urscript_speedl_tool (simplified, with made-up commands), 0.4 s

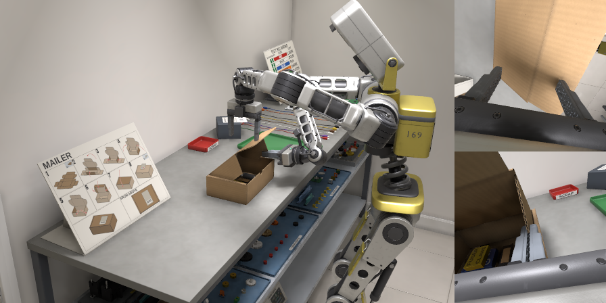R 148 744 1771, -86 16 48, 49 3 87, 2. L 59 623 1654, -1 100 -1, 88 1 -48, 89. Base. Camera 1699, 0 38 92, 100 0 0

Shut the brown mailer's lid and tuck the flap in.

right: speedl(in_tool([0.000, 0.000, 0.000, 0.00, 0.00, 0.00]), a=5)
right: rq_move(254)
left: speedl(in_tool([-0.001, 0.021, 0.108, -0.07, 0.00, -0.01]), a=5)
left: rq_move(94)
set_base([0.000, 0.000, 0.000])
